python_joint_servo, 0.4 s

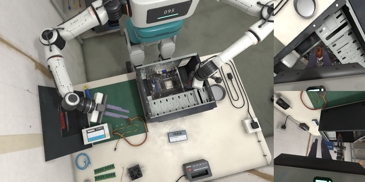R joints 80 77 -80 87 140 -60 -70, 531 -305 1019, 36 77 -53, -91 42 0, 16. L joints 111 25 -127 104 -75 56 128, 433 105 855, 0 -5 -100, 86 -51 3, 20. Torso joints 346. Base. Camera 609 -260 1802, -22 5 -97, 25 97 -1
right.servo_j([1.394, 1.338, -1.400, 1.523, 2.452, -1.055, -1.215])
right.gripper.move(0.016)
left.servo_j([1.939, 0.429, -2.220, 1.821, -1.305, 0.985, 2.238])
left.gripper.move(0.020)
torso.move(0.346)
base.move(0.000, 0.000, 0.000)

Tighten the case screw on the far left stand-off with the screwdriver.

left.servo_j([1.952, 0.414, -2.247, 1.814, -1.282, 0.963, 2.846])
left.gripper.move(0.000)
